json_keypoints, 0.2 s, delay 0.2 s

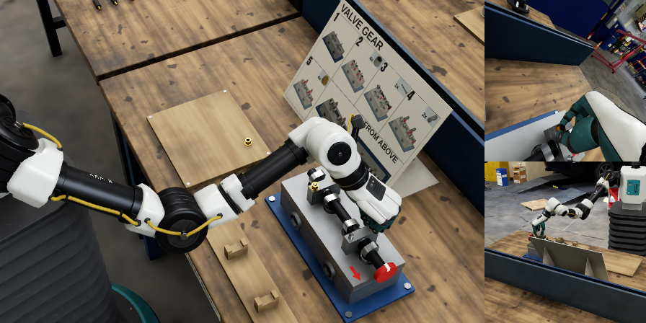R 555 -541 143, 1 0 -100, 46 -89 0, 2, tips 15 34 124, 16 57 125, 7 45 63, -11 43 56, -22 42 51. Base. Camera -108 -947 1197, 40 50 -76, 78 -63 0
{"arm": {"points": [554.0, -540.8, 262.7, 549.8, -531.0, 142.7, 559.7, -550.3, 142.7], "thumb": [14.7, 34.4, 124.4], "index": [16.2, 57.2, 125.4], "middle": [6.9, 45.0, 63.0], "ring": [-10.5, 43.4, 55.6], "little": [-22.2, 41.6, 50.8]}, "base": [0.0, 0.0, 0.000]}

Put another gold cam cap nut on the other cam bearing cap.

{"arm": {"points": [554.5, -540.1, 262.3, 550.1, -528.4, 142.3, 559.0, -552.0, 142.4], "thumb": [14.6, 31.1, 124.3], "index": [16.0, 60.7, 125.4], "ring": [-10.7, 43.7, 55.4], "little": [-21.5, 41.7, 51.5]}}
